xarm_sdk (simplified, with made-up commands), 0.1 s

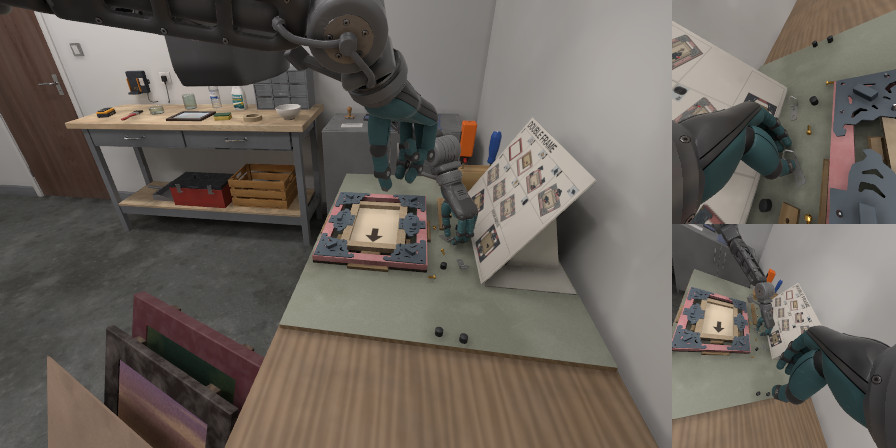R 381 -400 1193, 0 0 -100, 58 82 0, 25, tips 15 27 125, 24 67 126, 6 67 125, -10 40 66. L 521 -46 876, -3 5 -100, -61 79 6, 21, tips 15 -29 124, 23 -65 125, 6 -64 125, -10 -40 66. Base. Camera 399 -859 1392, -19 83 -52, 98 20 -5
right.set_servo_cartesian([381.5, -400.0, 1192.6, 179.9, -0.2, 144.9])
right.set_gripper_position(224)
right.move_thumb(14.9, 26.7, 124.6)
right.move_index(23.6, 66.8, 125.6)
right.move_middle(5.9, 67.2, 125.4)
right.move_ring(-9.9, 40.2, 66.0)
left.set_servo_cartesian([521.2, -46.4, 875.6, 176.8, 0.4, -142.7])
left.set_gripper_position(183)
left.move_thumb(14.8, -29.0, 124.4)
left.move_index(23.4, -64.8, 125.3)
left.move_middle(5.9, -64.4, 125.4)
left.move_ring(-10.1, -40.1, 66.2)
base.move(0.0, 0.0, 0.0)

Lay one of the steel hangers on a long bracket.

right.set_servo_cartesian([381.6, -400.0, 1192.7, 179.9, -0.2, 144.9])
right.set_gripper_position(223)
right.move_thumb(15.0, 26.4, 124.6)
right.move_index(23.6, 66.7, 125.6)
left.set_servo_cartesian([521.3, -46.5, 872.2, 176.9, 0.4, -142.6])
left.set_gripper_position(185)
left.move_thumb(14.9, -28.8, 124.5)
left.move_index(23.9, -64.9, 125.4)
left.move_middle(5.9, -64.5, 125.5)
left.move_ring(-10.1, -39.9, 66.4)
base.move(0.0, -0.2, 0.0)
